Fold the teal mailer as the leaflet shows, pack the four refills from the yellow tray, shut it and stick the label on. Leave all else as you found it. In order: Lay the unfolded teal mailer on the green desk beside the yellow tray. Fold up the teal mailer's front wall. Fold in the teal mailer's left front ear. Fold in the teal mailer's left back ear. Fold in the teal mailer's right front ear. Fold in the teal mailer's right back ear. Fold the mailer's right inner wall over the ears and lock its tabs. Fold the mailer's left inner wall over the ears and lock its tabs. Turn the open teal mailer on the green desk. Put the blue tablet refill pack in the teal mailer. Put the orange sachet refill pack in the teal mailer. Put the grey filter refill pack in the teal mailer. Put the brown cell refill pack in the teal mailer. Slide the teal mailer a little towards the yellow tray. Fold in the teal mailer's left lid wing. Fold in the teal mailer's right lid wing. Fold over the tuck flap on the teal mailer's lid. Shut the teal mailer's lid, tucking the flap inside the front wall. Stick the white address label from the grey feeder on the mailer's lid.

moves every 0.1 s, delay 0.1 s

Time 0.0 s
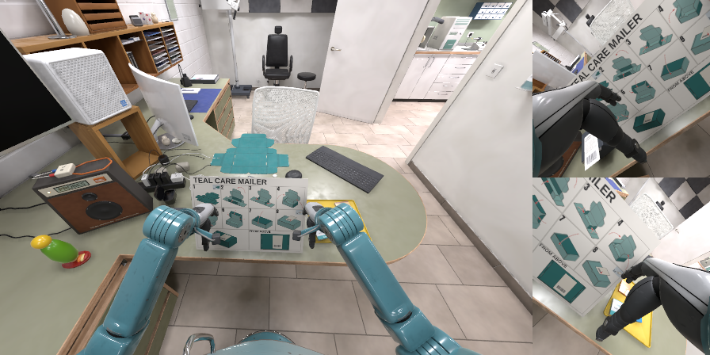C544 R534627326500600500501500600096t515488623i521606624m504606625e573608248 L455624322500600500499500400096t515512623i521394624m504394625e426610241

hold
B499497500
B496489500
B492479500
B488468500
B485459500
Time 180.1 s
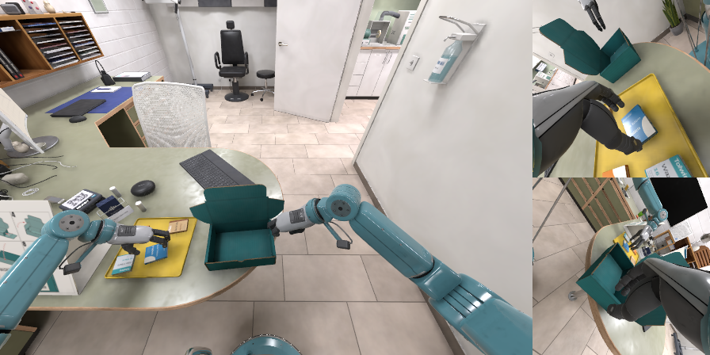C544 R513623319492597524400493494030t515524625i521569626m504569625e591594265 L404636314497600509406500465066t515496624i521417625m504413625e385589235

Lt500495500i500505500m500505500
Lt500495500i500505500m500505500
Lt500495500i500505500m500505500
Lt500495500i500505500m500505500
Lt500495500i500505500m500505500
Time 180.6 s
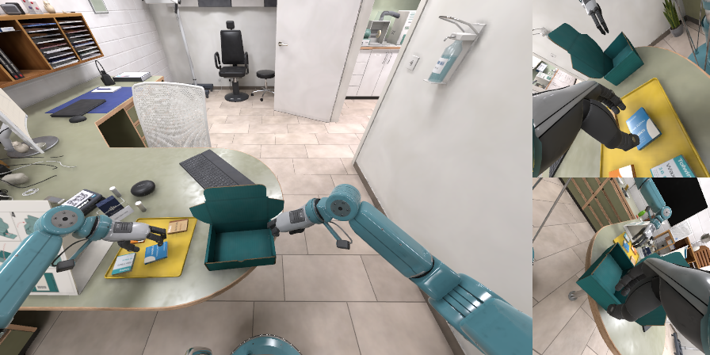C544 R513623319492597524400493494030t515524624i521569626m504569625e591594265 L404635314497600508406500465052t515489624i521424625m504421625e385589235

Lt500495500i500505500m500505500
Lt500495500i500504500m500505500
Lt500496500i500505500m500505500
Lt500496500i500505500m500505500
Lt500496500i500505500m500505500
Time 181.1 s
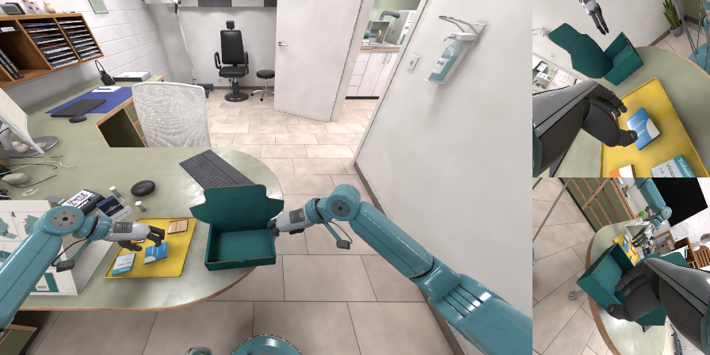C544 R513623319492597524400493494030t515524624i521569626m504569625e591594265 L404635314497600508406500465037t516482624i521431625m504429625e385589235

Lt500495500i500505500m500505500
Lt500495500i500505500m500505500
Lt500495500i500505500m500505500
Lt500495500i500505500m500505500
Lt499495500i500505500m500505500
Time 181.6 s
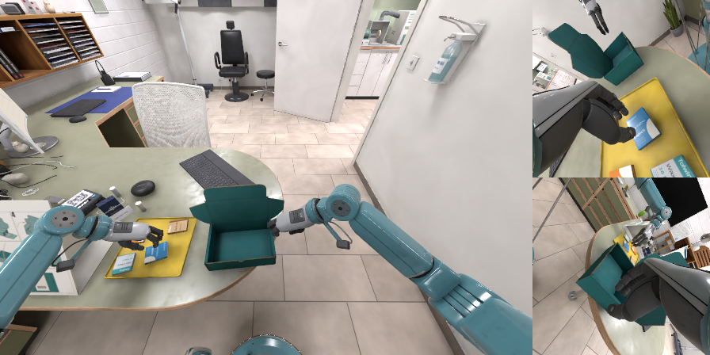C544 R513623319492597524400493494030t515524624i521569626m504569625e591594265 L404635314497600508406500465023t516476624i521439625m504436625e385589235

Lt499495500i500505500m500505500
Lt500495500i500505500m500505500
Lt500495500i500505500m500505500
Lt500495500i500505500m500505500
Lt500495500i500504500m500505500
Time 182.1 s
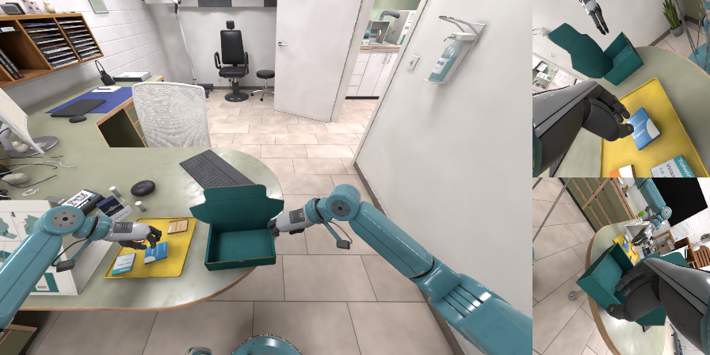C544 R513623319492597524400493494030t515524624i521569626m504569625e591594265 L404635314497600508406500465009t515468624i521446626m504444626e385589235

Lt500495500m500505500
Lt500498500i500497500m500497500
Lt500505500i500488500m500489500
Lt500512500i500483501m500487500
Lt500516500i500482500m500486499
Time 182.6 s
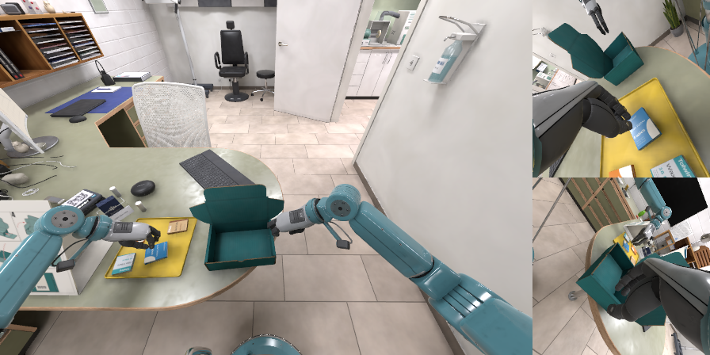C544 R513623319492597524400493494030t515524624i521569626m504569625e591594265 L404635314497600508406500465010t515466624i521443626m504441625e385589235

Lt500517500i500481500m500484500
Li500487499m500486500
hold
hold
Lm500498500
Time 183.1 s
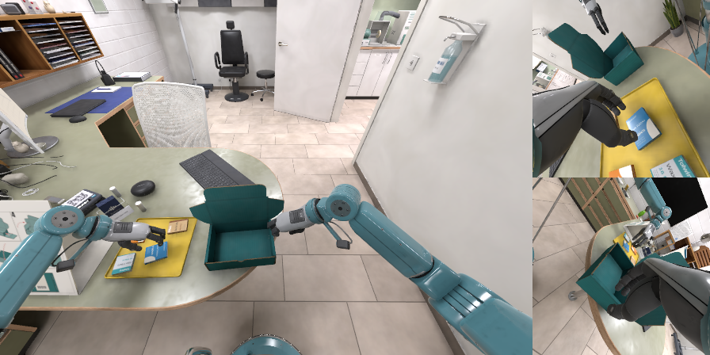C544 R513623319492597524400493494030t515524624i521569626m504569625e591594265 L404635314497600508406500465049t515485624i521421625m504421625e385589235

hold
Lt500501500
Lt500506500i500494500m500494500
Lt500512500i500488500m500488500
Lt500516500i500484500m500484500
Lt500514500i500487500m500486500
Li500492500
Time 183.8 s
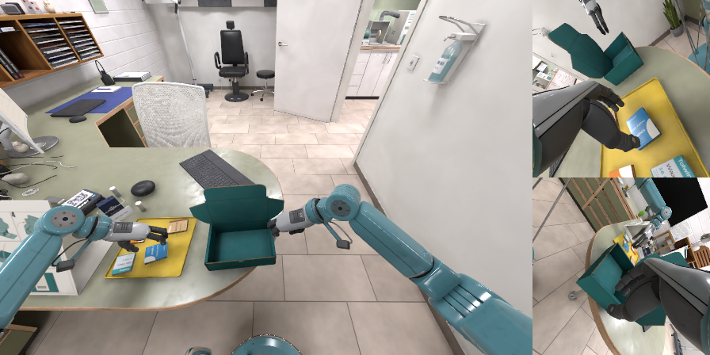C544 R513623319492597524400493494030t515524624i521569626m504569625e591594265 L404635314497600508406500465076t515499625i521407626m504407626e385589235

hold
hold
hold
L500510500
L500524500
L500528500
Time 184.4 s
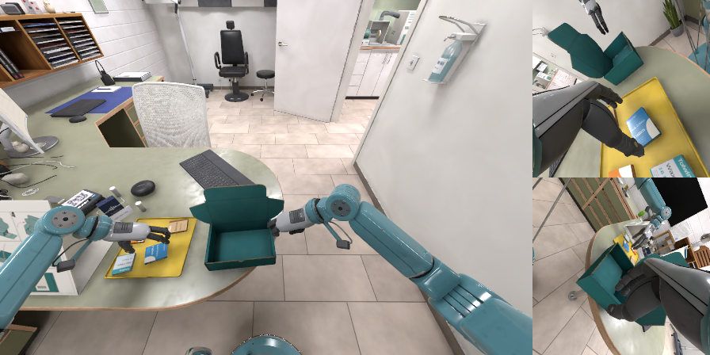C544 R513623319492597524400493494030t515524624i521569626m504569625e591594265 L404638314497600508406500465088t515505625i521402626m504402625e386590235

L500524500
L500517500
L500511500
L500505500
hold
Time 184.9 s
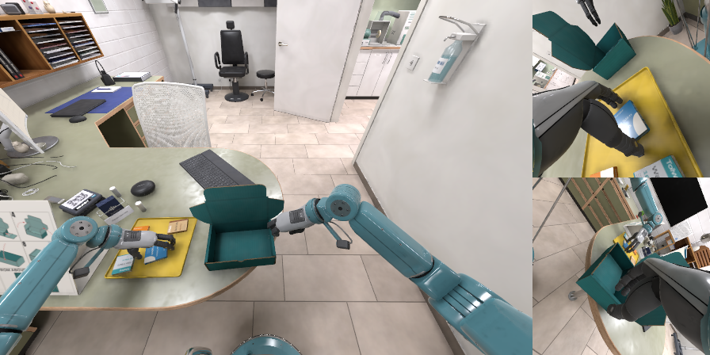C544 R513623319492597524400493494030t515524624i521569626m504569625e591594265 L404647314497600508406500465088t515505625i521402626m504402625e389592236

hold
Lt500496500i500504500m500504500
Lm500505500
Lt500496500i500504500
Lt500496500i500504500m500505500
Lt500496500i500504500m500505500
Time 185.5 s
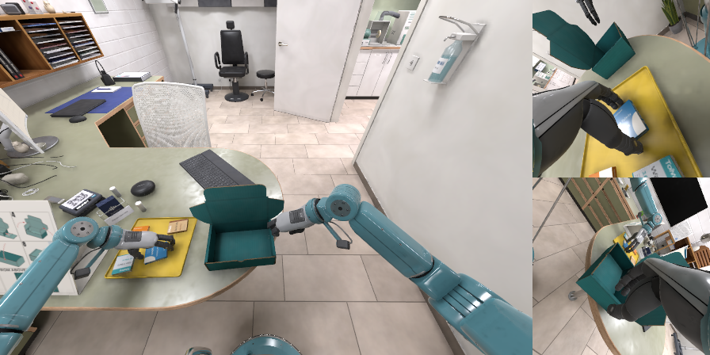C544 R513623319492597524400493494030t515524624i521569626m504569625e591594265 L404648314497600508406500465079t515500625i521406626m504406625e389592235

Lt500496500i500504500m500505500
Lt500496500i500504500m500505500
Li500504500m500505500
Lt500496500i500504500m500505500
Lt500501500i500504500m501500500
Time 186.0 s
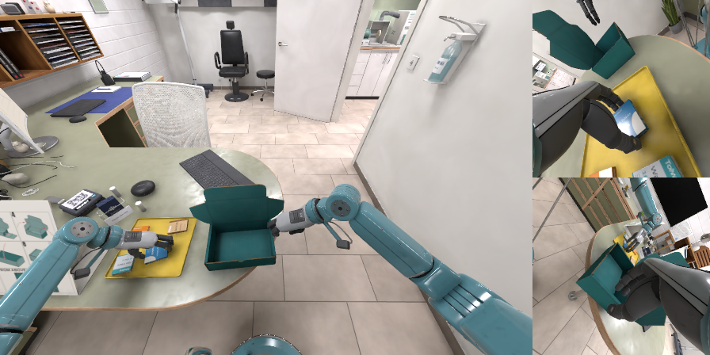C544 R513623319492597524400493494030t515524624i521569626m504569625e591594265 L404648314497600508406500465068t515496625i521412626m504413626e389592235

Li500499500m500499500
Lt500494500i500503500m500502499
Lt500485500i500507500m500505499
Lt501480499i500512499m500507499
Lm500507499
Lt501481499i500513499m500508499
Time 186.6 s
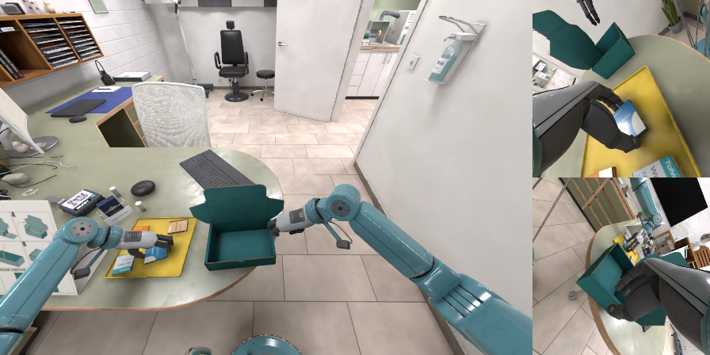C544 R513623319492597524400493494030t515524624i521569626m504569625e591594265 L404648314497600508406500465065t515494625i521414625m504414625e389592235

L500498500
L500493500
L500483500
L500468500
L500464500
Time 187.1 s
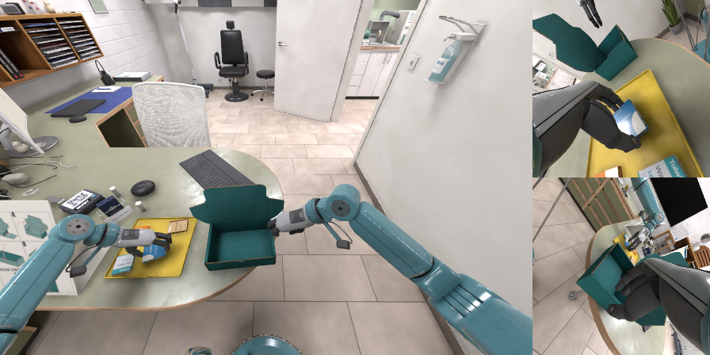C544 R513623319492597524400493494030t515524624i521569626m504569625e591594265 L404640314497600508406500465065t516494625i521415625m504414625e386590235

L500478500
Le501501501
hold
hold
R514499501500498500500 L522493493500504500500
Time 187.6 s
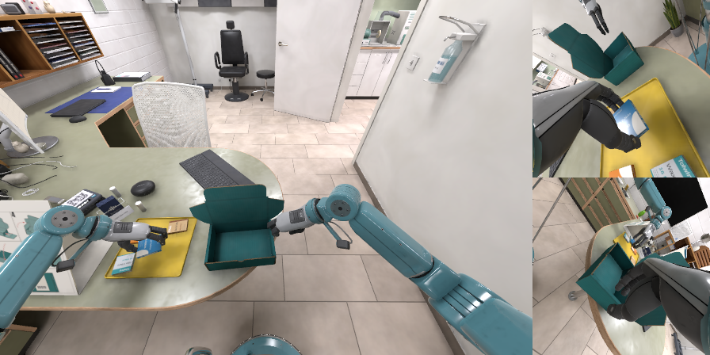C544 R513623319492597524400493494030t515524624i521569626m504569625e591594265 L404635314497600508406500465065t516494625i521415625m504414625e385589235

R527498502500496500500 L545486487500509500500
R534497502500496500500 L556483484500511500500
R531498502500496500500 L556485485500510500500
R519499502 L556488487500509500500
R507500501 L557490490499509499500e517513514
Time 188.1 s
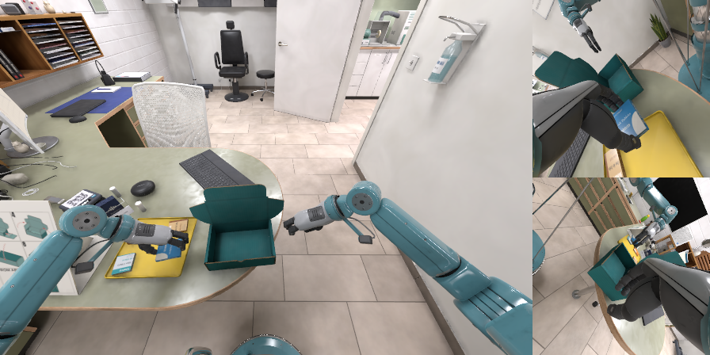C544 R527622320490597524401493488030t515524624i521569626m504569625e600590263 L431628307498600509402499481065t516494625i521415625m504414625e388592235

R501500500 L557493496499506499500e523516519
L558496500500504499500e527517521
L559499504e531516524
L558501508500502500500e535515526
L555505514
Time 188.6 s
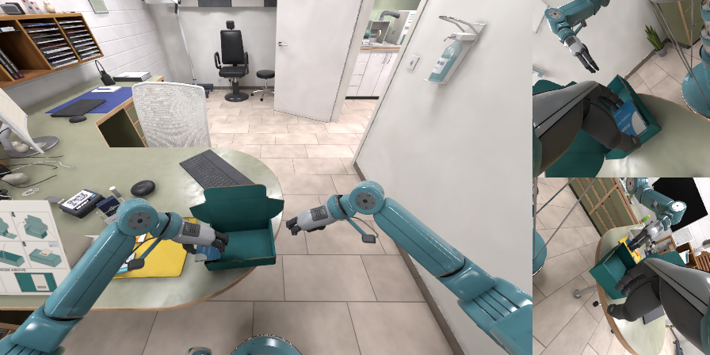C544 R527622320490597524401493488030t515524624i521569626m504569625e601589263 L462626308498600508401499489065t516494625i521415625m504414625e404601247

L551510518
L544518520
L535526520
L524537517
L514543513501500499500
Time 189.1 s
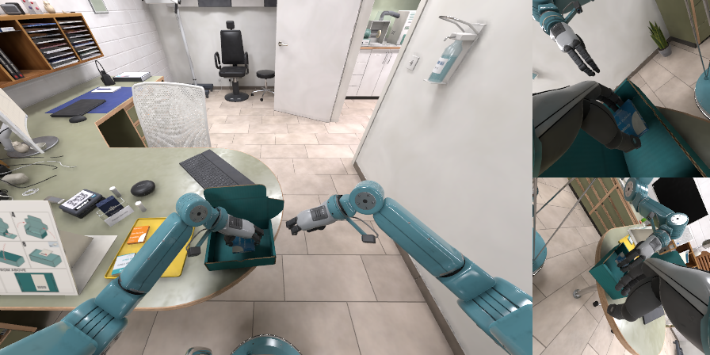C544 R527622320490597524401493488030t515524624i521569626m504569625e600589263 L483637318498600508401499489065t516494625i521415625m504414625e420604257

L506534508
L501520503
L499510500
L499505500t500486500i499509500m500506500
L499502500t500495500i500503500m500502500
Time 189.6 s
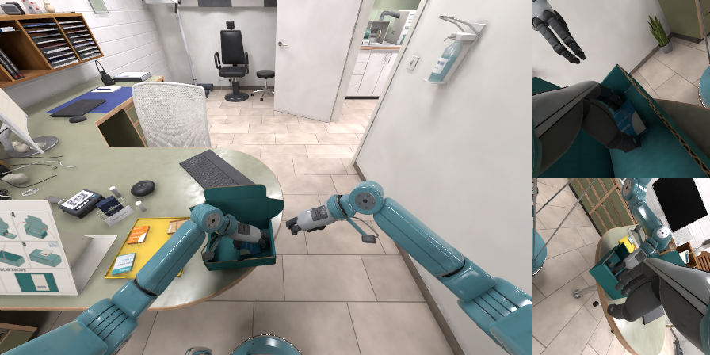C544 R527622320490597524401493488030t515524624i521569626m504569625e601589263 L485648320499600509401500489065t515494625i521415625m504414625e423605257

Lt500501500i500499500m500499500
Lt500501500i500499500
Lt500501500i500498500m500498500
Lt500502500i500498500m500497500
Lt500503500i500497500m500497500
hold
L500499500t500501500i500497500m500498500
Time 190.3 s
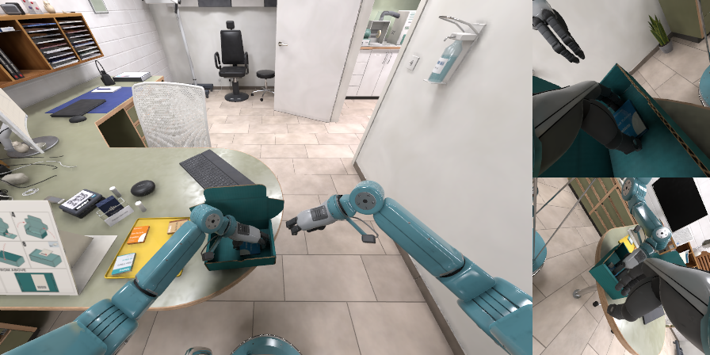C544 R527622320490597524401493488030t515524624i521569626m504569625e601589263 L485648320499600509401500489074t515499625i521410625m504410625e423605257

L500489500t500499500m500498500
L499476499e499499502
L499460493
L494451486
L473462481
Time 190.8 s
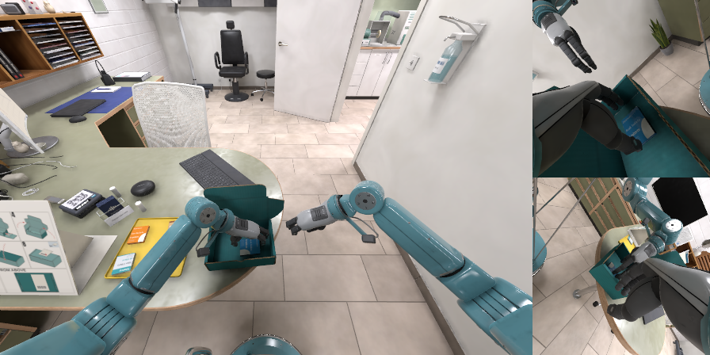C544 R527622320490597524401493488030t515524624i521569626m504569625e600589263 L484633317499600509401500489075t515498625i521409625m504408625e420604257

L452480478t500503500i500497500m500497500
L440490479499497500500t500504500i500496500m500496500e457493469
L438493482499493500500e459491464
L437496487499489500500e462488463
L437498493499485500500
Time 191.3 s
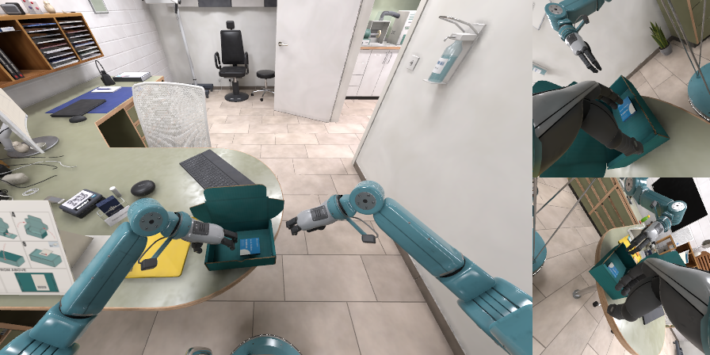C544 R527622320490597524401493488030t515524624i521569626m504569625e600590263 L455626307499600509402500480083t515502625i521405625m504405625e399600242

L440499499500481501500
L445500504500478501500
L451501510500473500500e493496477
L454502514500469500500e502501482
L457503517499467501500e506504488
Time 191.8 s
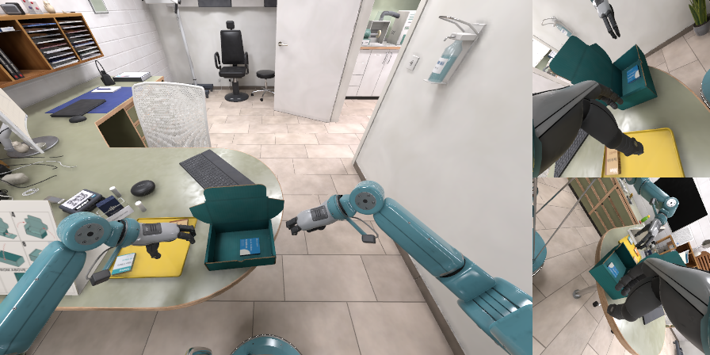C544 R527622320490597524401493488030t515524624i521569626m504569625e601589263 L426626310496600507420501440083t515502625i521405625m504404625e392595227

L459503518499466501500e508506495
L460503519500466501500e510508499
L460503520500467501500
L460503520500467501500
L459503520501466501500
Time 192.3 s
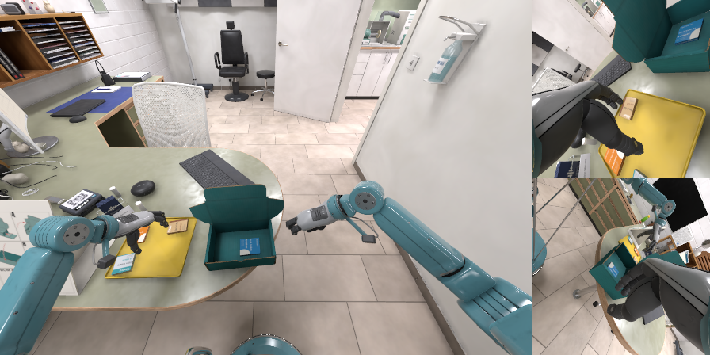C544 R527622320490597524401493488030t515524624i521569626m504569625e601590263 L404627319492600502469499405083t515502625i521405625m504404625e396599228

L459506520501466501500
L459508521500468500500
L458514521500476500500
L460518520500485501500
L475513513500493501500
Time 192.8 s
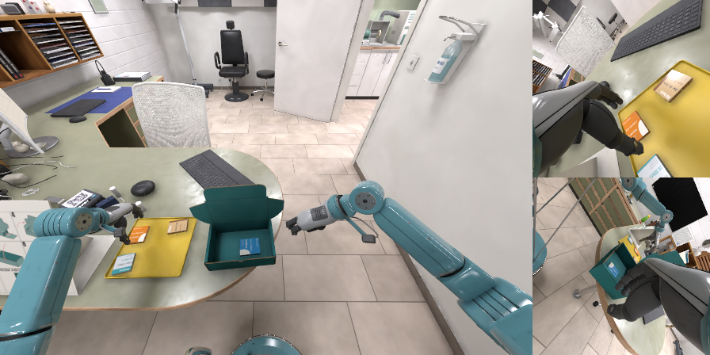C544 R527622320490597524401493488030t515524624i521569626m504569625e601589263 L382633329492600498516499401083t515502625i521405625m504404625e400600237

hold
L500500501
hold
L500503501
L501516502500501500500
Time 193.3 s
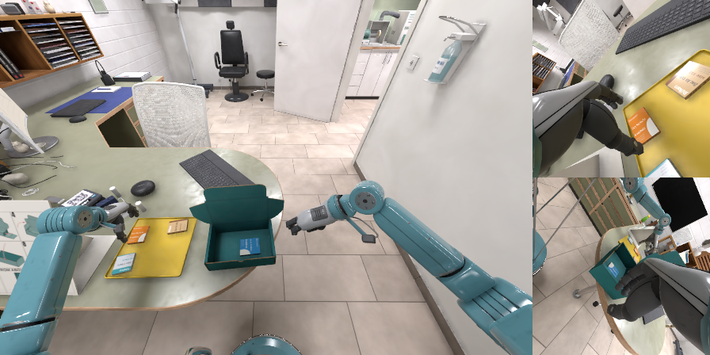C544 R527622320490597524401493488030t515524624i521569626m504569625e601589263 L380634331492600498518500402083t515502625i521405625m504404625e400600238

L501530502500503500500
L501531501
L500523501
L500514501
L500508500
